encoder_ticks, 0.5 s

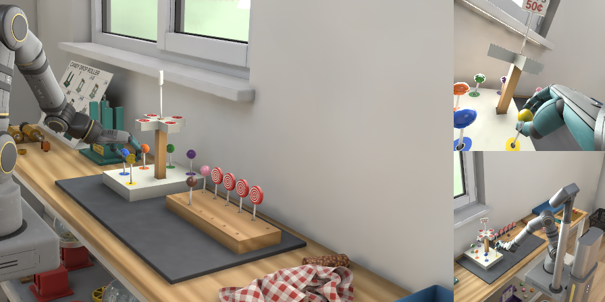R joints -46 11 -5 132 86 -49 -13, 460 164 121, 52 14 -84, 68 -66 31, 21, tips 13 21 104, 18 55 105, 3 56 105. Torso joints 456. Base. Camera -175 -1154 546, 56 78 -26, 82 -57 5
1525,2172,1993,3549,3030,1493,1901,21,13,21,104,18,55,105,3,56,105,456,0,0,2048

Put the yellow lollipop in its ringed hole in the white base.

1526,2192,1993,3551,3012,1493,1929,7,13,23,104,17,53,105,4,55,105,456,0,0,2048
